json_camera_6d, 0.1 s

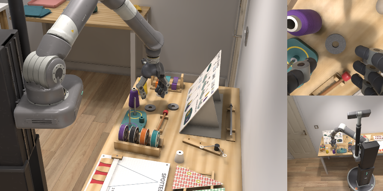R 42 -12 1814, -1 87 50, 90 -21 39, 67, tips 0 -46 176, 30 44 178, 0 44 178, -30 44 178. Base. Camera 1010, 1 -86 -51
{"arm": {"position": [0.042, -0.012, 1.814], "rotation": [-0.443, -0.452, 0.774, 0.896, -0.211, 0.390], "gripper": 0.067, "thumb": [0.000, -0.046, 0.176], "index": [0.030, 0.044, 0.178], "middle": [0.000, 0.044, 0.178], "ring": [-0.030, 0.044, 0.178]}, "base": [0.000, 0.000, 0.000]}

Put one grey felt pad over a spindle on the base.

{"arm": {"position": [0.041, -0.002, 1.821], "rotation": [-0.441, -0.456, 0.773, 0.897, -0.217, 0.384], "gripper": 0.068, "thumb": [0.000, -0.047, 0.176], "index": [0.030, 0.044, 0.178], "middle": [0.000, 0.045, 0.178], "ring": [-0.030, 0.044, 0.178]}, "base": [0.000, 0.000, 0.000]}
